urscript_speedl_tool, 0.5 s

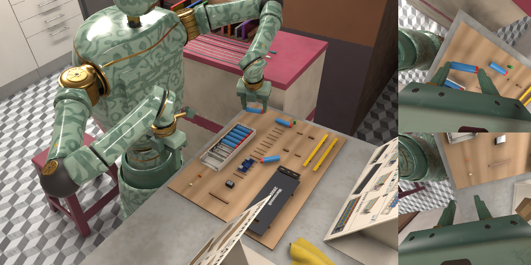R -141 711 689, -1 100 1, 77 1 -63, 44. L 140 775 996, 8 98 19, 94 -1 -34, 64. Base. Camera 851, -5 66 75, 100 8 0

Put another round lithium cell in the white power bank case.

speedl(in_tool([0.000, 0.000, 0.000, 0.00, 0.00, 0.00]), a=5) # right
rq_move(153) # right
speedl(in_tool([-0.268, -0.080, -0.050, -0.06, -0.30, 0.51]), a=5) # left
rq_move(132) # left
set_base([0.000, 0.000, 0.000])
